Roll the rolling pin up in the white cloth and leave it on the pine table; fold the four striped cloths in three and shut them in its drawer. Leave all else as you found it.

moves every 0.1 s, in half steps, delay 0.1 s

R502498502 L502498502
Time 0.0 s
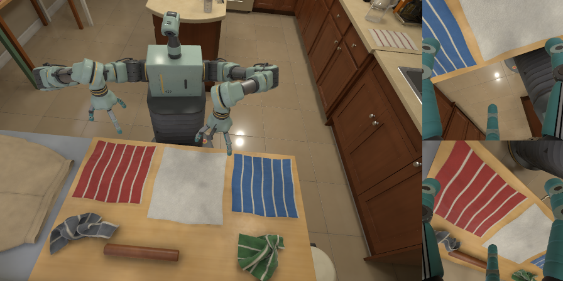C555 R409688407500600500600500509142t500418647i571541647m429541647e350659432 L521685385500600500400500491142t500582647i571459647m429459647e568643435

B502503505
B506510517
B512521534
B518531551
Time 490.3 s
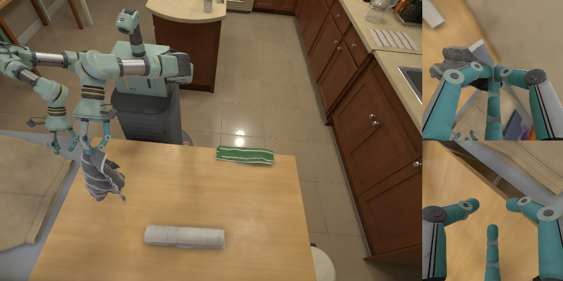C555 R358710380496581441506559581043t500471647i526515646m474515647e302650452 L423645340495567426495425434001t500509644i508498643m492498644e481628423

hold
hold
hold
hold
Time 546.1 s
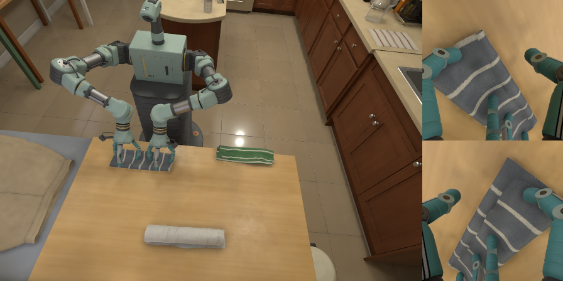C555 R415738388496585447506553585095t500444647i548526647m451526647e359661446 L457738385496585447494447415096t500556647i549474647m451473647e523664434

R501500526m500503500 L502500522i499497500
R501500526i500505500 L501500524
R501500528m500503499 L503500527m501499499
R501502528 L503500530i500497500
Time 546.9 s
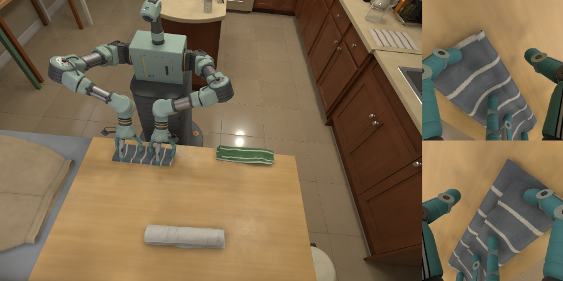C555 R416738396496585447506553585095t500444647i548527646m452528646e357659447 L457738393496585447494447416095t500556647i548473646m452472646e524663435

R501500540m500503501 L504500539m499499501
R501500540i501505501 L503500541i501495500m499500501
R503502543m500502501 L503500543
R503502545 L503500545
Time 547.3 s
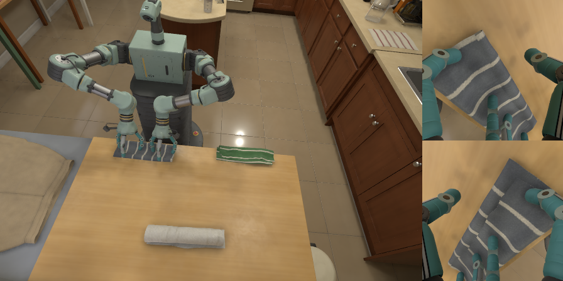C555 R417738402496585447506553585096t500444647i549528646m452529647e357657447 L458738399496585447494447416095t500556647i548473646m451473647e525662436

R503502547 L503500545m500499500
R501502542m499502500 L501500540
R502502536 L502500532i502496500
L502500522
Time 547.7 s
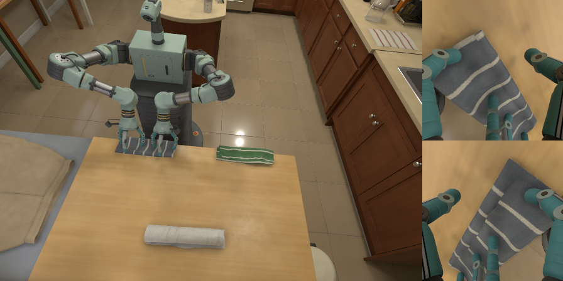C555 R417738408496585447506553585096t500444647i548528647m452528647e357656448 L458738405496585447494447416095t500556647i548472646m451473647e525661436

Rm499502500
Li501496500
Lm500499500
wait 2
R500500504 L500496502m500498499
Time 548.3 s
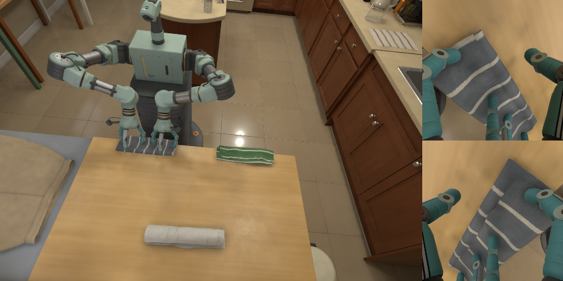C555 R417738409496585447506553585096t500444647i549528647m452528647e357656448 L459738406496585447494447415096t500556647i548472646m452472647e525661436

R500494504 L500492502
R500486504m499501500 L500484502
R500478504 L500476504m499500500
R499470506 L500468504m500501501
R499464506i500498500m500499500 L499464506i500502500
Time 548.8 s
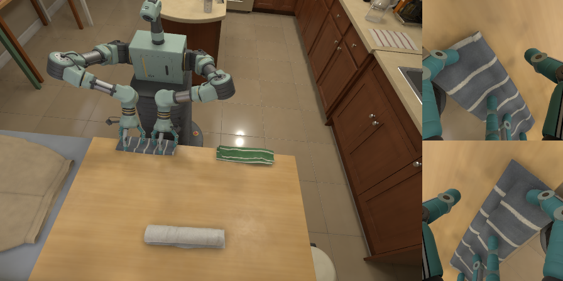C555 R417737410496585447506553585098t500444647i549532647m451529647e357655448 L459737406496585447494447415098t500556647i549469647m452471646e526660436

R499460510i500496500 L499460510i500503500e503472512
R500458514 L500458514
R502460516 L500460516i499502500
R502466516 L500466516
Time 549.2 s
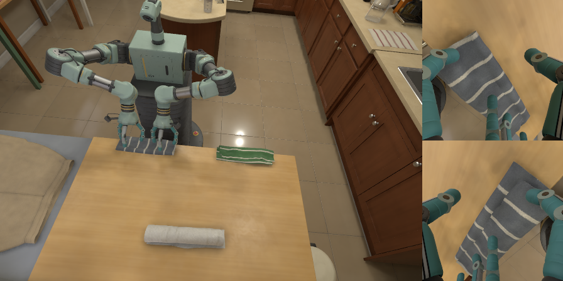C555 R417732411496585447506553585097t500444647i549529647m451528647e356652450 L459731407496585447494447415097t500556647i549471646m452472647e526656438

R501476512
Re502490504
hold
L500496502
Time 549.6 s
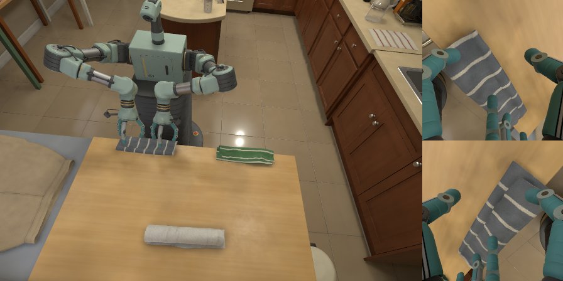C555 R417727413496585447506553585097t500444647i549528647m451528647e356649452 L459727409496585447494447415096t500556647i549472646m452472647e527653440

hold
hold
B498498500
B490492500
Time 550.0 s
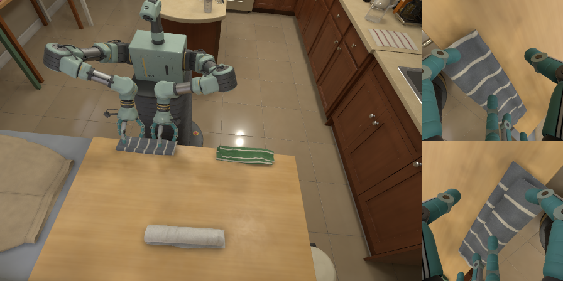C555 R417727413496585447506553585097t500444647i549528647m451528647e356648452 L459727409496585447494447415096t500556647i549472646m452472647e527653440

B479484500
R495496508 B468475501
B459468501
B452463501
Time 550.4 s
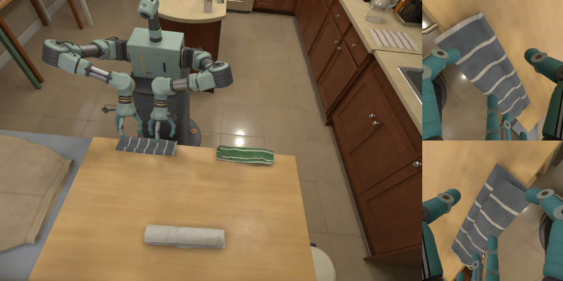C555 R412727422496585447506553585097t500444647i549528647m451528647e351648460 L453727418496585447494447415096t500556647i549472646m452472647e522652447

B448460501
B448458501
B449459501
B453463500
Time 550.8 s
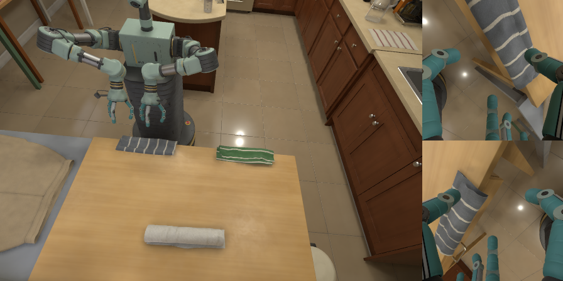C555 R395727447496585447506553585097t500444647i549528647m451528647e334648486 L436727444496585447494447416096t500556647i549472646m452472647e504653474

B459468500
B467475500
B477483501
B489492501
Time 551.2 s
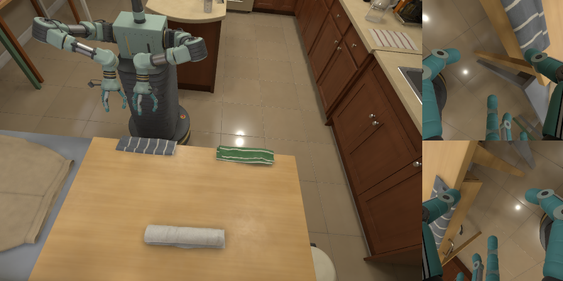C555 R384727462497585447506553585097t500444647i549528647m451528647e324649500 L426727459497585447494447416096t500556647i549472646m452472647e495653489

hold
hold
hold
hold
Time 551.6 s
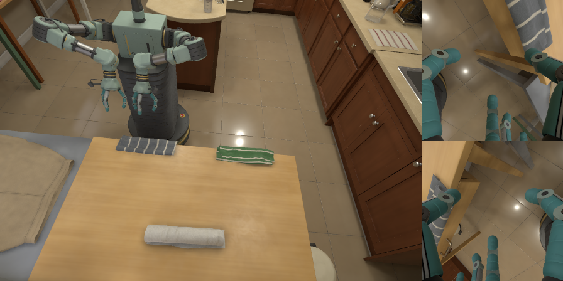C555 R385728461496585448505552585097t500444647i549528647m451528647e324649501 L427728458496585448495447415096t500556647i549472646m452472647e494653490

hold
hold
hold
hold
